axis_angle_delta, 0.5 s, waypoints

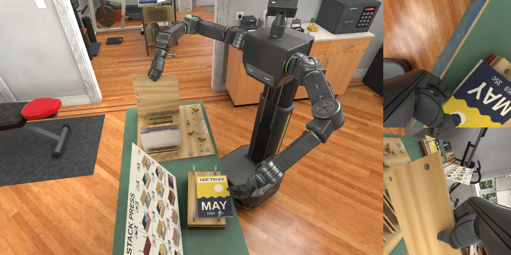R 598 -286 290, 45 -22 -87, 44 90 0, 0, tips 14 34 104, 16 47 106, 4 45 105, -10 42 101, -23 41 92. L 624 360 80, 66 -65 -38, 31 -22 92, 31, tips 12 -18 105, 17 -61 105, 4 -61 105, -11 -61 102, -23 -63 92. Base. Camera 1044 705 922, -41 -61 -68, -82 57 -2

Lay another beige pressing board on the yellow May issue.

right position: 0.0 0.0 0.0; thumb: -0.4 2.6 -1.3; index: 0.0 -1.8 -0.9; middle: 0.0 -0.8 -0.4; ring: 0.0 -0.3 -0.1; little: 0.1 -0.1 -0.1
left position: 2.9 -1.8 0.0; rotation: 0.13 -0.26 -0.96 0.3; gripper: 3.1; thumb: 0.0 0.1 0.0; index: 0.0 0.0 0.0; middle: 0.0 0.0 0.0; ring: 0.0 0.1 0.0; little: 0.0 0.0 0.0
base: 0.0 0.0 0.0
